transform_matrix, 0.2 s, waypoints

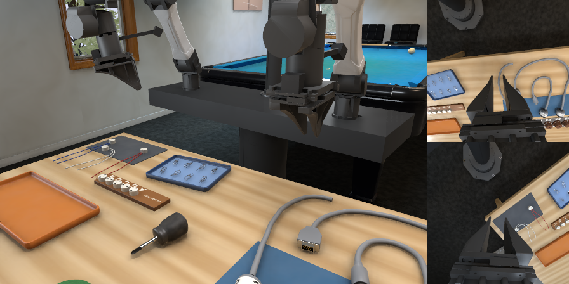R 407 -141 144, -8 17 -98, 61 79 8, 29. L 399 370 124, -3 2 -100, -9 100 2, 20. Camera 930 628 315, -68 -64 -35, -68 73 -2
right matrix: -0.791 0.606 -0.083 0.407 0.588 0.791 0.166 -0.141 0.166 0.082 -0.983 0.144; gripper: 0.029
left matrix: -0.996 -0.085 -0.027 0.399 -0.086 0.996 0.021 0.370 0.025 0.023 -0.999 0.124; gripper: 0.020

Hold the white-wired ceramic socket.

right matrix: -0.609 0.789 -0.083 0.450 0.755 0.609 0.243 -0.139 0.242 0.086 -0.966 0.128
left matrix: -0.993 -0.114 -0.030 0.423 -0.115 0.993 0.022 0.314 0.027 0.025 -0.999 0.117
